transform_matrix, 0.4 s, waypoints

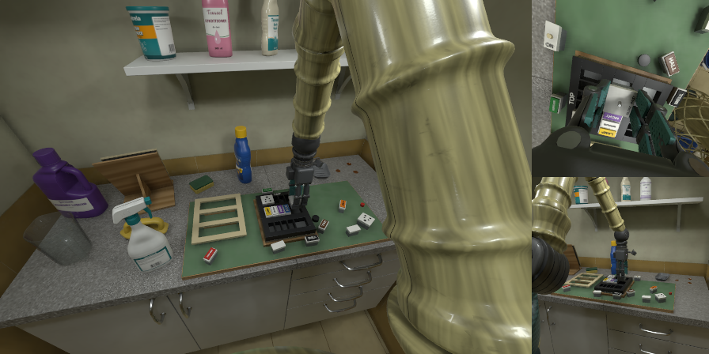R 656 -288 123, -1 2 -100, -100 7 1, 44. Base. Head -15 38. Camera 134 -23 658, 76 -21 -61, -27 -96 0
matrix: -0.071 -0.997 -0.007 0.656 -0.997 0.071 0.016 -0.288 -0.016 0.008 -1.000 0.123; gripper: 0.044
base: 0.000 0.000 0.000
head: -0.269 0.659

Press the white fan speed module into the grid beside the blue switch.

matrix: -0.071 -0.997 -0.007 0.657 -0.997 0.071 0.016 -0.290 -0.016 0.008 -1.000 0.096; gripper: 0.034
